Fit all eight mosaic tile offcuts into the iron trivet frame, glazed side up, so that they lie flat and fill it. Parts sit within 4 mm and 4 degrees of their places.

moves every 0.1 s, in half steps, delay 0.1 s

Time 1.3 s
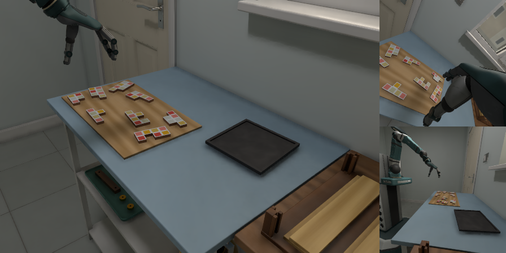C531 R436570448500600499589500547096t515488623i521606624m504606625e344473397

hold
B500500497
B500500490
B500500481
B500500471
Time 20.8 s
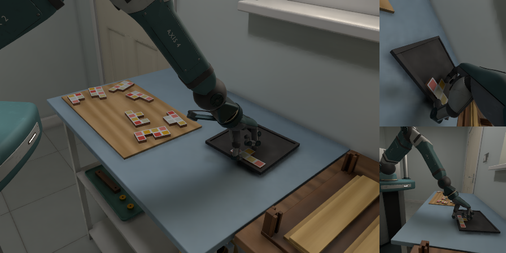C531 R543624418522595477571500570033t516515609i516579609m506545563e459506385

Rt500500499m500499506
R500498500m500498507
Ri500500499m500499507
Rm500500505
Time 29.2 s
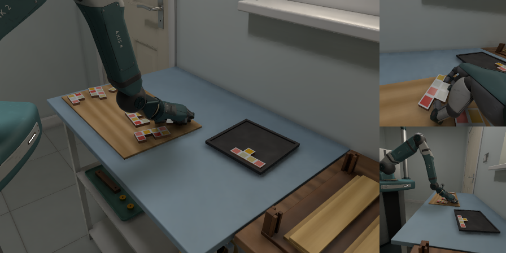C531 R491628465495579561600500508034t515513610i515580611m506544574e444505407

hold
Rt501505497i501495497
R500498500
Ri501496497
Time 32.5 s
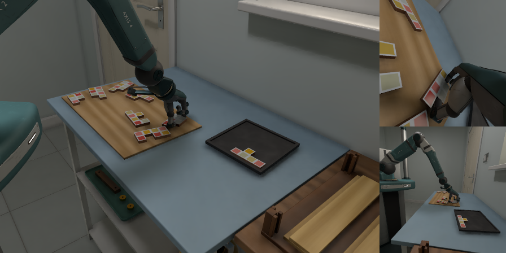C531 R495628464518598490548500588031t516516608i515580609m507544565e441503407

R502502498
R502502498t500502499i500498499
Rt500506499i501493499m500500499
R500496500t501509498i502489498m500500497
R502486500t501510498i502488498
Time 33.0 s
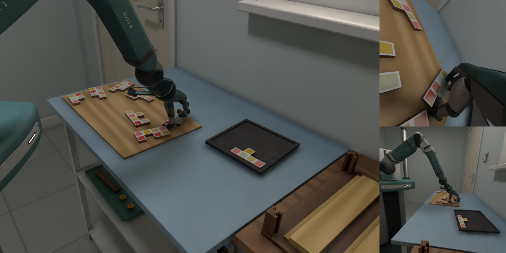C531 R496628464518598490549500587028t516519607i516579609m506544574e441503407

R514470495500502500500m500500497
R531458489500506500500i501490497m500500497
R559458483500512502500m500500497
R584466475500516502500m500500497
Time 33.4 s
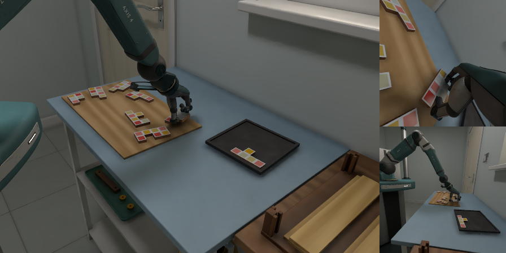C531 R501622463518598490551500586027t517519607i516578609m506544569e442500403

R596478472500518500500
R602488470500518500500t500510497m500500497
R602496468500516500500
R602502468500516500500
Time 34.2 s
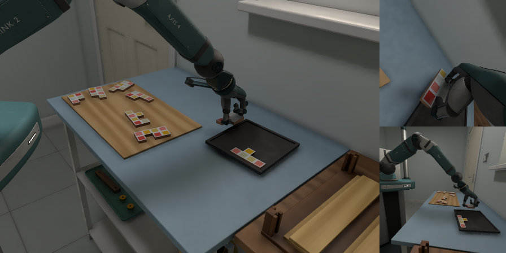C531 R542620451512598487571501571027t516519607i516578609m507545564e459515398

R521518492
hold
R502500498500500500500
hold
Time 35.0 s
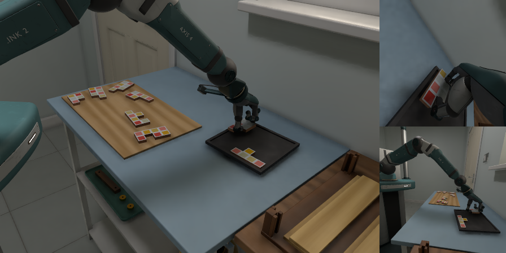C531 R547624450513598487572500570027t516519607i516578609m507545563e461518398

R498506500
R500510500500500500500
R500512500
R500510502
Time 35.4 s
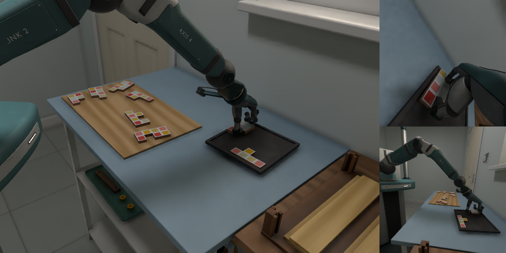C531 R546626450514598486571500571027t516519607i516578609m507545563e461519399

R498508506
hold
R498502502
hold
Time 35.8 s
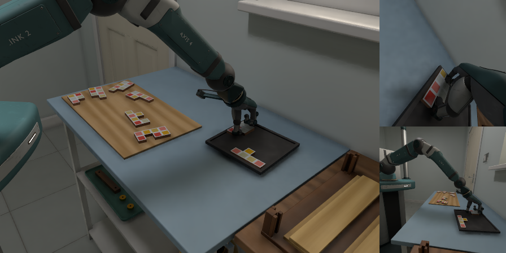C531 R546627450514598486571500571027t516519607i516578609m507545563e462520399

hold
Rt501508498i501493498m500500499
R500502500t500503500i500497500m500500499
R500500500500500500500t500499500i500501502m500500501
Rm500500501
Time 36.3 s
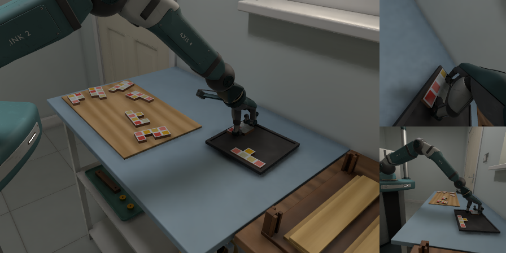C531 R546627450514598487571500571028t516519607i516578609m507545563e462520399

R500498500t500499500
R500494500
R500484498i500500501
R500474498
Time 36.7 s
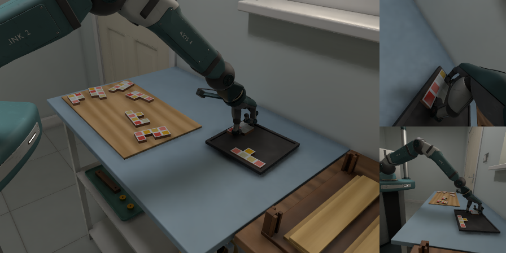C531 R546626451514598487571500571030t516517607i516579611m507545564e461520399

R500480498t500498501i500499499m500499502
Ri500499497m500499505
Rm500500506
Rm500500506
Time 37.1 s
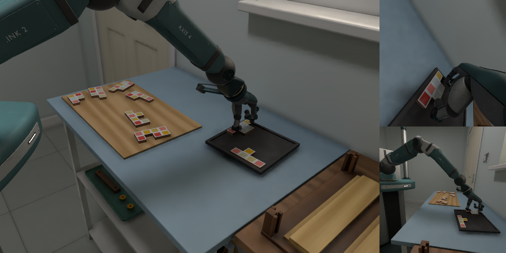C531 R546623450514598487571500571031t516515608i516578609m507544568e460518398

R500500500i500501500m500500505
Rm500499504
R486490503502502502500t501504498i501496499
R462474505504506506500m500500502
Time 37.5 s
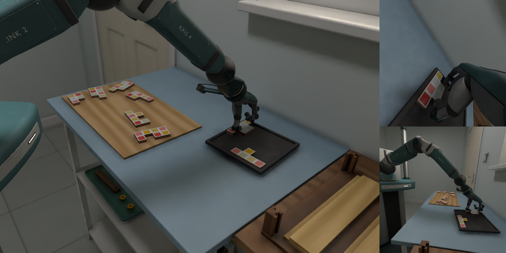C531 R545622451513598487571500570030t516516608i516578609m506543573e460516398

R435466509509508507500t500504499
R407470516513512511500t500505500i500495500
R393480519515514513500i500495500
R387488519515514515500
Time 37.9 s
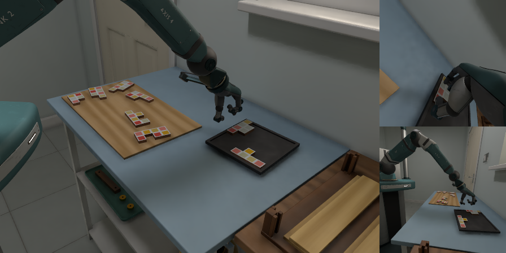C531 R526616454505600495577499564021t516522607i517572608m506544574e450504398

R385494519515514515500
R383498520517512515500t500501500
R383502522517512513500t500497500
R381504522517510513500t500500499i501497499m500500499
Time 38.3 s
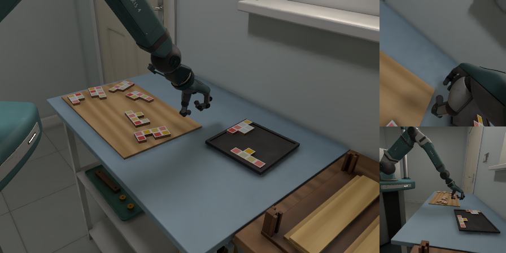C531 R501615458496600508583499556019t517523607i517570608m506544574e440495398

R383508522517508513500t500501500i500499500m499500500
R383512522517508513500t500503499i500498499m500500499
R383516522517506513500t500502500i499501500m500500501
R385522521517502511500
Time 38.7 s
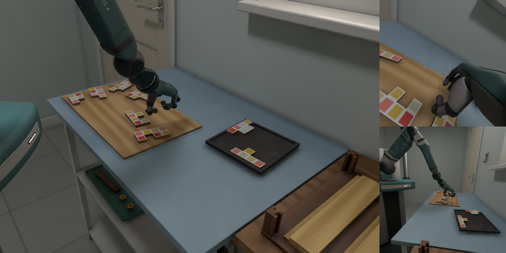C531 R475618462488597522586499551017t517524606i517568607m506544574e431490401

R401530518515500509500
R429536514511500507500
R459528509506500505500m500500499
R480514506
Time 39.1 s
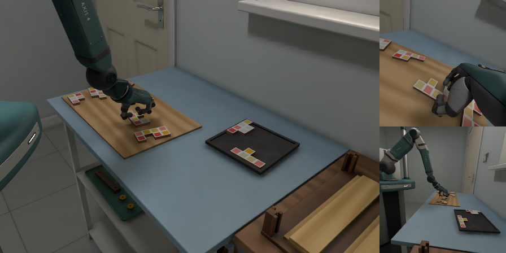C531 R460624464483594530586500550017t517525606i517569607m506544575e428493407

hold
hold
hold
R500506502
R500512502
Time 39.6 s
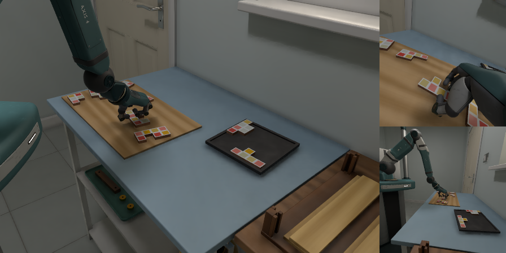C531 R459625465483594530586500551017t517525606i517569607m506544574e428493407

R500516502
R500514502
R500510500
hold
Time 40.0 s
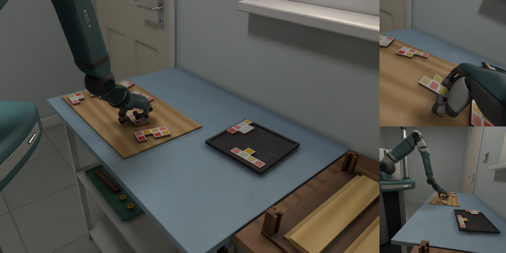C531 R459628465482594530586500551017t517525606i517569607m506544574e430496410

hold
hold
R500498498t501505500i500496500
R500498496
Ri501496500
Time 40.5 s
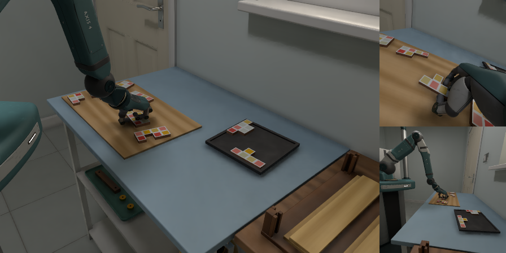C531 R459628465483594530586500551012t517528606i517567607m506544574e429496409

Ri500495500
Rt500501500
R500500500498498498500t500497500i500499500
R500500500489486493500t500500499i500499499m500500499
R502500500479470486500t500503498i501497498m500500497
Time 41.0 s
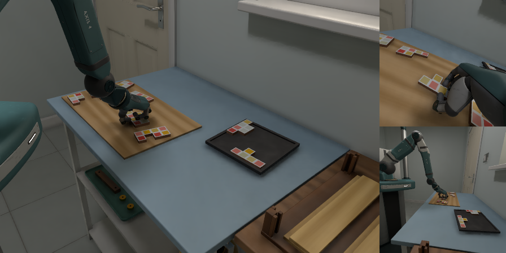C531 R459628465483595528585500553011t517528606i518564608m506544574e429496409

R504500502472458478500i501496498
R504500502472452474500t500505498i501494498m500500497
R504500502474450472500m500500497
R502500502477448470500m500500497
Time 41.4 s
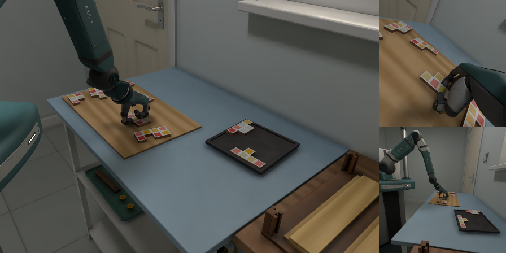C531 R460628464495600505564500577010t518529606i518564607m506544570e428495409

R502500502481448467500t499503499i500496499m500500497
R502500502483450465500t499502499m500500497
R502500502487454467500t499501499i500497499m500500497
R502502502492464473500
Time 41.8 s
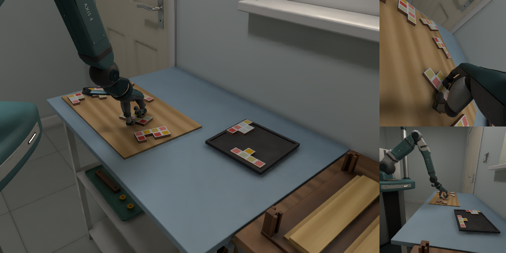C531 R462628464517598494534499594010t518529606i518564607m506544567e427495409

R500502502495480484500
Rt499502499i500496499
Rt499503499i501496499m500501500
R500500500500500500500i501495498m500501499
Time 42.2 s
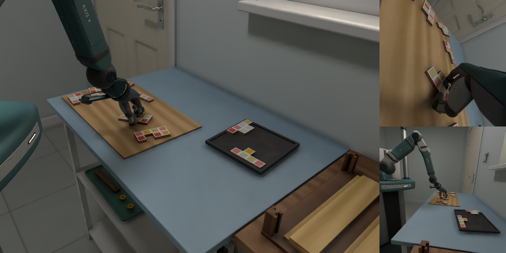C531 R462628464531595494517500599010t518529606i518564607m506544565e427495410

Rt499504498m500501498
R500502500502502502500m500500499
R502504498503510508500t500501500i500499500
R502506498503518514500t500499500i500501500m500499501
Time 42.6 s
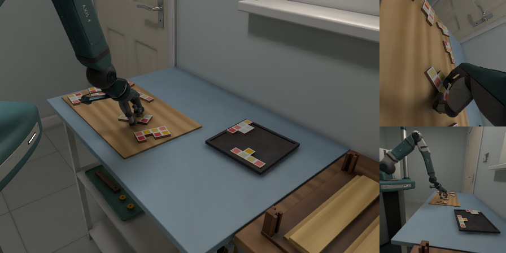C531 R462628464531595495517500598010t518529607i518564607m506545564e427495410

R500506498503514512500t501498500i500502500
Ri500501500m500500501
Rt500499500
hold
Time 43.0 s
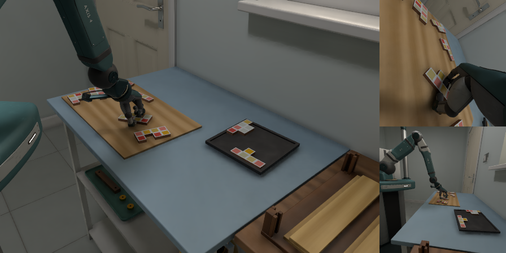C531 R462629464524597494526500597013t518527606i518566607m506544565e427495410

hold
Rt500505500i500495500m500499509
hold
Rt500503500i500501500
R500498500t500503498i501497498
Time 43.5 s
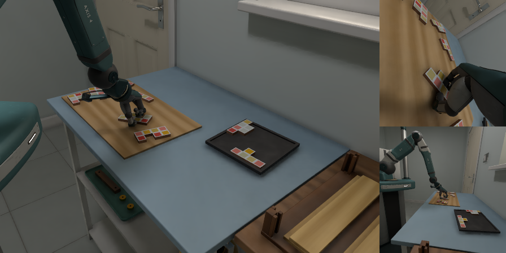C531 R462629464524597494526500597010t518529607i518564608m506543573e427495410

R500494500t500506497i501493497m500500498
R504486498t501509495i502490495m500500497
R517472493500504500500t501509496m500500497
R539460485500508500500t501510496i502490496m500500497
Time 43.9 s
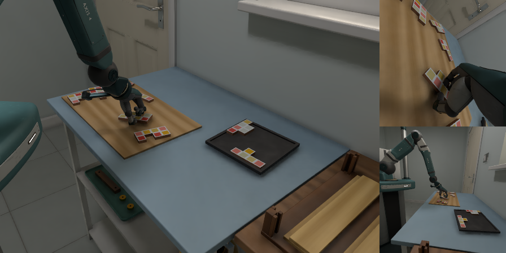C531 R464625463524597493527500596009t518529606i518564607m506543571e427493408

R566462475500514500500m500500497
R591468464500520500500m500500497
R603478457500524500500i501490495m500500497
R607486455500524500500
